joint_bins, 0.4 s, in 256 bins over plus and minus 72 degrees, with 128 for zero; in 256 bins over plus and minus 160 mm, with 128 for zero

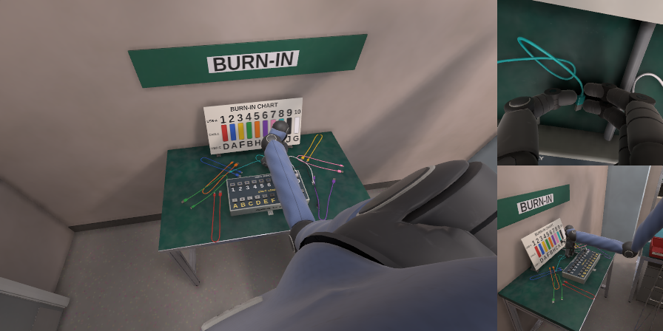R joints 15 13 20 81 41 -101 47, 681 -613 5, 1 1 -100, -35 -94 -2, 10, tips 0 -17 159, 15 15 160, -15 15 160. Torso joints 941. Base. Head -35 50. Camera 119 -52 952, 52 -36 -77, -57 -82 0

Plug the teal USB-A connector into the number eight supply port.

127 130 122 127 129 129 132 17 128 128 128 128 128 128 128 128 128 128 128 128 128 128 128
